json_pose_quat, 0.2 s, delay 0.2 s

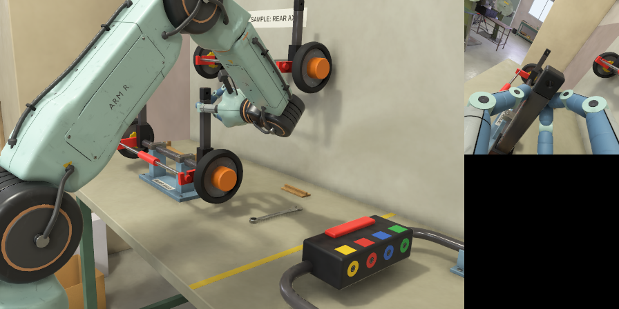R 463 350 270, -9 99 -5, 100 9 1, 18, tips 0 -23 147, 9 11 142, -7 11 142. Base. Camera -113 -547 422, 57 78 -25, 81 -58 2
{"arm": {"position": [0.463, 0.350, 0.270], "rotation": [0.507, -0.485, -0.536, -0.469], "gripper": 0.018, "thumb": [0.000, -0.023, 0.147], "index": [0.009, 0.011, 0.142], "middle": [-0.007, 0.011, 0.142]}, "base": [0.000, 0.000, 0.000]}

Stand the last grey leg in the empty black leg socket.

{"arm": {"position": [0.463, 0.350, 0.243], "gripper": 0.031, "thumb": [0.000, 0.019, 0.118], "index": [-0.022, -0.013, 0.110], "middle": [0.024, -0.014, 0.107]}}
